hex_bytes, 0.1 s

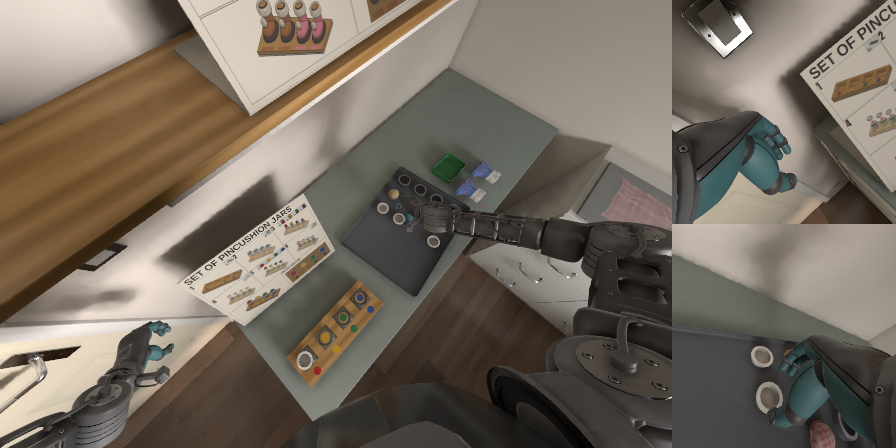R 261 811 357, 0 100 1, -26 -1 96, 59, tips 15 10 124, 24 84 125, 6 84 125, -10 40 66. L -449 663 -69, -2 100 0, 58 1 -82, 29, tips 15 -25 124, 24 -69 125, 6 -69 126, -10 -40 66. Base. Head -19 69. Camera 872, 0 93 36, 100 0 0

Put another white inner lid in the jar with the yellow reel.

80180085A80080080060A800800800800800800800800800800800800800800800800800800B1B800800800800800800800800800800800800800800800800800
